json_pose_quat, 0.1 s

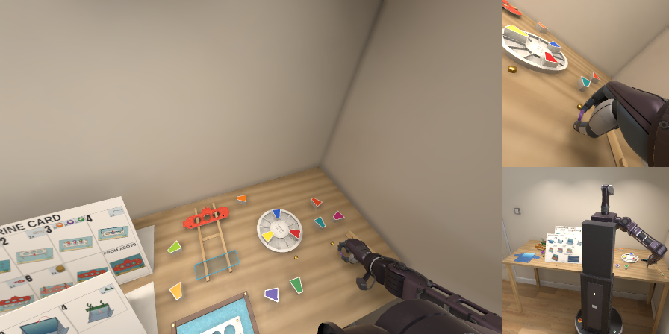R 295 -386 39, 19 9 -98, 98 -4 18, 10, tips 13 23 104, 13 53 105, 5 38 54, -9 35 48, -18 35 44. Base. Camera 128 -20 724, 68 -14 -71, -21 -98 0
{"arm": {"position": [0.295, -0.386, 0.039], "rotation": [0.031, 0.715, 0.692, 0.100], "gripper": 0.010, "thumb": [0.013, 0.023, 0.104], "index": [0.013, 0.053, 0.105], "middle": [0.005, 0.038, 0.054], "ring": [-0.009, 0.035, 0.048], "little": [-0.018, 0.035, 0.044]}, "base": [0.000, 0.000, 0.000]}

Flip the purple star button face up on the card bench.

{"arm": {"position": [0.288, -0.373, 0.039], "rotation": [-0.025, 0.730, 0.665, 0.154], "gripper": 0.000, "thumb": [0.014, 0.030, 0.102], "index": [0.014, 0.046, 0.103], "little": [-0.018, 0.034, 0.044]}}
